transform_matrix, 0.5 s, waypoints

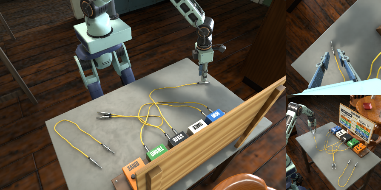R 538 333 68, 8 15 -99, 88 -48 0, 34. Base. Camera 1004 -338 769, -56 35 -75, 55 83 -2
matrix: 0.473 0.877 0.080 0.538 0.865 -0.480 0.150 0.333 0.169 -0.002 -0.986 0.068; gripper: 0.034
base: 0.000 0.000 0.000

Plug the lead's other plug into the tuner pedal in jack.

matrix: 0.467 0.881 0.077 0.537 0.868 -0.473 0.151 0.334 0.169 -0.004 -0.986 0.023
